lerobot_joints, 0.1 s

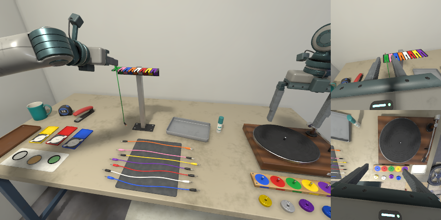R joints 113 36 -98 77 -74 100 -140, 683 -277 237, 0 0 -100, 0 -100 0, 128. L joints 135 69 -111 123 51 -65 69, 677 412 391, 93 11 -34, 11 -99 0, 40. Torso joints 580. Camera 142 26 530, 83 24 -50, 28 -96 0
{"right_j1.pos": 112.6, "right_j2.pos": 36.4, "right_j3.pos": -97.7, "right_j4.pos": 76.7, "right_j5.pos": -73.7, "right_j6.pos": 99.8, "right_j7.pos": -139.5, "right_grip.pos": 100, "left_j1.pos": 134.6, "left_j2.pos": 69.0, "left_j3.pos": -111.3, "left_j4.pos": 122.7, "left_j5.pos": 51.0, "left_j6.pos": -65.2, "left_j7.pos": 69.0, "left_grip.pos": 31, "t1.pos": 580.3}

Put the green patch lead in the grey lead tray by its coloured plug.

{"right_j1.pos": 112.6, "right_j2.pos": 36.4, "right_j3.pos": -97.7, "right_j4.pos": 76.7, "right_j5.pos": -73.7, "right_j6.pos": 99.8, "right_j7.pos": -139.5, "right_grip.pos": 100, "left_j1.pos": 134.4, "left_j2.pos": 68.7, "left_j3.pos": -111.4, "left_j4.pos": 122.5, "left_j5.pos": 50.7, "left_j6.pos": -65.2, "left_j7.pos": 69.4, "left_grip.pos": 31, "t1.pos": 580.3}
